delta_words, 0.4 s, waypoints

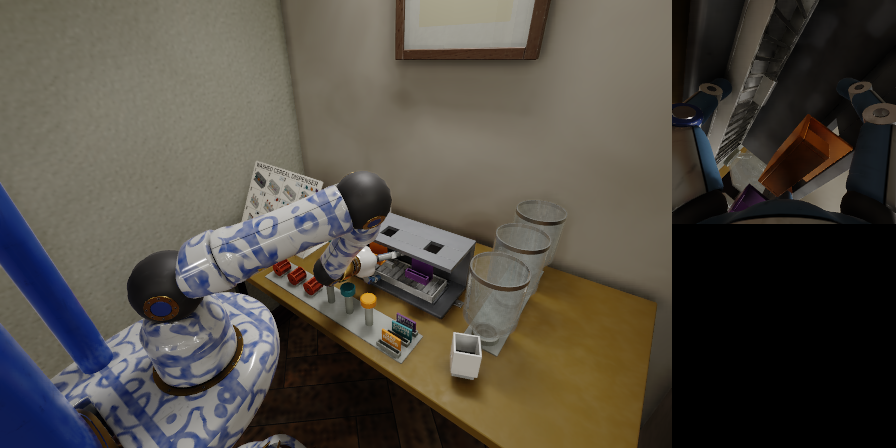R 91 627 821, 61 39 69, 26 -92 29, 126, tips 0 -71 146, 62 36 146, -61 35 146. Base. Camera 716, -4 52 85, 100 8 0

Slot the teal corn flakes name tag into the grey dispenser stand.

R left 10 down 5 near 12 tipnear 8 tipleft 8 open 1t500499500i500500500m500500500 B500500500
